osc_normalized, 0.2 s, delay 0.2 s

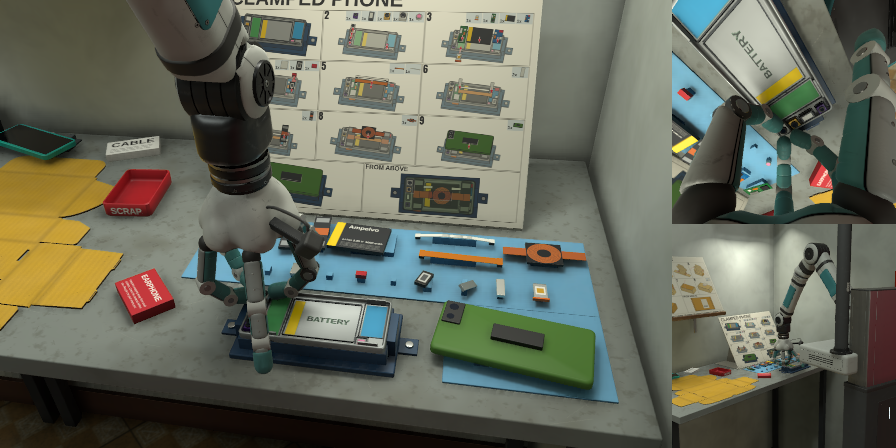R 514 30 29, 0 -2 -100, -24 97 -2, 15, tips 0 -16 133, 104 -33 137, 9 12 133, -9 12 133, -104 -34 136. Base. Camera 81 -281 485, 74 37 -57, 42 -91 -4

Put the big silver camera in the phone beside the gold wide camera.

[-0.017, 0.056, 0.013, 0.100, 0.027, 0.001, 0.80, 0.000, 0.000, 0.000, 0.035, -0.019, -0.034, 0.000, 0.000, 0.000, 0.000, 0.000, 0.000, -0.039, -0.012, -0.032, 0.000, 0.000, 0.000]
